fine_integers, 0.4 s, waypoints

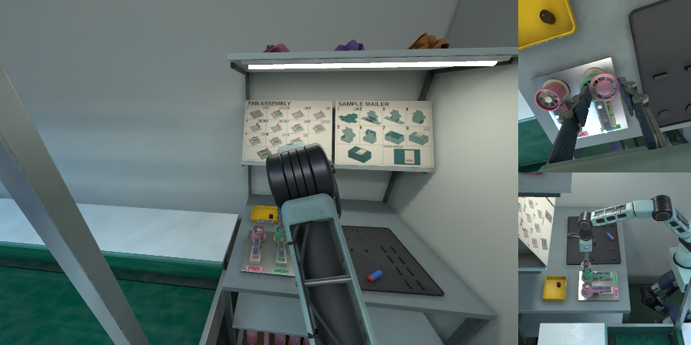R 588 -6 108, 0 0 -100, -13 -99 0, 50. Camera 12 132 605, 91 -3 -42, -3 -100 0
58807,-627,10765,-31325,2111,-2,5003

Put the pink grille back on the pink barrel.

59675,9134,10506,-31287,2097,-14,3964
